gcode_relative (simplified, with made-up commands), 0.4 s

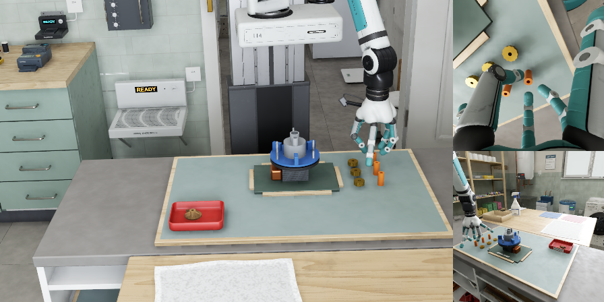R 525 234 64, 0 0 -100, 5 100 0, 34, tips 0 -25 146, 110 -36 131, 15 21 146, -14 20 147, -113 -37 129. Base. Camera 2062 -191 849, -90 1 -44, 4 100 -6

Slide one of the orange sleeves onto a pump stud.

G91 G1 X0.4 Y0.0 Z-13.5 A0.0 B0.0 C0.0 S18.2
M100 (thumb) 0.0 3.9 -2.0
M100 (middle) -1.8 -2.7 -1.9
M100 (ring) 2.3 -3.0 -1.9
M100 (little) 2.1 0.5 1.6
